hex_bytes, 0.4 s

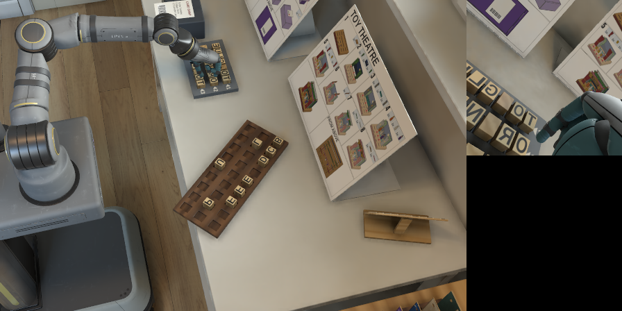R -32 1194 1045, 1 100 1, 100 -1 5, 14, tips 13 20 104, 13 58 106, 6 36 62. Base. Camera 1255, 3 84 54, 100 -3 0

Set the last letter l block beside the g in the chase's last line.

44AA767F6805800AE6D12800800800800800800800800800800800800
